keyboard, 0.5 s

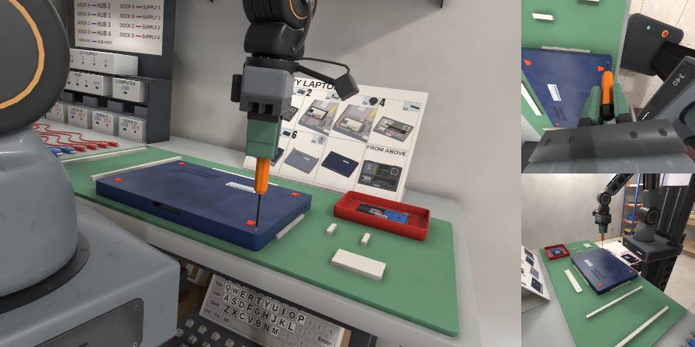R 14 94 476, 0 100 0, -21 0 -98, 18. Base. Camera 257, 3 27 96, 99 -12 0

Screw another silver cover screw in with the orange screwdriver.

> d1 f4 s3 q37 x9
